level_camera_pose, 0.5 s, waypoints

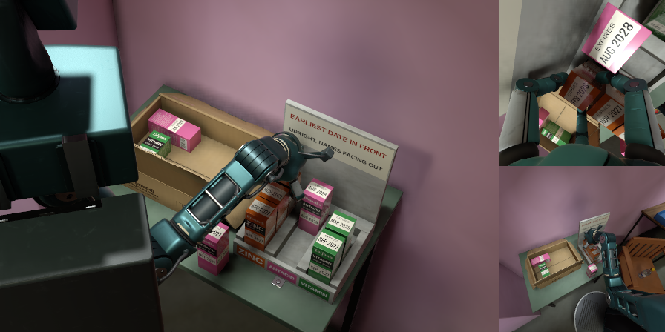R 108 1082 895, 16 95 28, -49 32 -81, 50, tips 0 -32 152, 29 17 152, -30 17 152. Camera 2002, 2 76 65, 100 -3 0
R527771474516595528451532419050t500500500i500500500m500500500

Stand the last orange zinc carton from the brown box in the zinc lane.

R527771474516595528451532419057t500496500i504502500m498502500
